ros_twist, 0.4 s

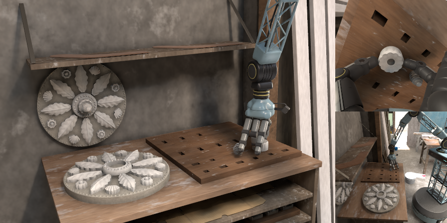R 580 -347 49, 0 0 -100, -11 99 0, 55, tips 0 -41 165, 30 121 160, 0 38 166, -30 121 160. Base. Camera 36 867 541, 61 -75 -27, -78 -62 -5

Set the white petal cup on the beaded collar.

twist: {linear: {x: 0.000, y: 0.000, z: 0.032}, angular: {x: 0.00, y: 0.00, z: 0.00}}
gripper: {position: 0.038}
thumb: {thumb_x: 0.000, thumb_y: 0.016, thumb_z: -0.013}
index: {index_x: 0.000, index_y: -0.029, index_z: 0.023}
middle: {middle_x: 0.000, middle_y: -0.014, middle_z: -0.010}
ring: {ring_x: 0.000, ring_y: -0.031, ring_z: 0.023}
cmd_vel: {linear: {x: 0.000, y: 0.000}, angular: {z: 0.000}}
